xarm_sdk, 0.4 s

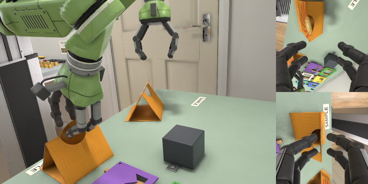R 311 -258 906, -45 20 -87, -80 34 49, 18, tips 18 -17 147, 18 18 147, -18 18 147, -18 -18 147. L 449 21 997, 3 -24 -97, 99 12 0, 64, tips 18 40 147, 18 -40 147, -18 -40 146, -18 40 146. Base. Camera 585 -640 1114, -28 90 -32, 96 26 -9
right.set_servo_cartesian([311.4, -257.6, 906.0, 150.4, 0.4, -113.3])
right.set_gripper_position(122)
right.move_thumb(18.1, -16.5, 147.1)
right.move_index(18.4, 17.6, 146.8)
right.move_middle(-18.4, 18.1, 146.7)
right.move_ring(-18.4, -17.9, 146.8)
left.set_servo_cartesian([449.4, 20.7, 996.6, -180.0, 13.8, 97.1])
left.set_gripper_position(430)
left.move_thumb(18.5, 39.7, 146.7)
left.move_index(18.4, -40.0, 146.6)
left.move_middle(-18.4, -39.7, 146.4)
left.move_ring(-18.4, 39.9, 146.3)
base.move(0.0, 0.0, 0.0)

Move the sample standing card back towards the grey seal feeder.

right.set_servo_cartesian([310.1, -256.9, 904.2, 150.0, 0.0, -113.3])
right.set_gripper_position(16)
right.move_thumb(18.1, -7.2, 147.1)
right.move_index(18.4, 9.4, 146.8)
right.move_middle(-18.4, 10.5, 146.7)
right.move_ring(-18.4, -9.0, 146.9)
left.set_servo_cartesian([449.4, 20.6, 996.6, -180.0, 13.7, 97.1])
left.set_gripper_position(432)
left.move_thumb(18.5, 40.2, 146.7)
left.move_index(18.4, -40.4, 146.7)
left.move_middle(-18.4, -40.0, 146.4)
left.move_ring(-18.4, 40.2, 146.4)
base.move(-0.1, 0.0, 0.0)
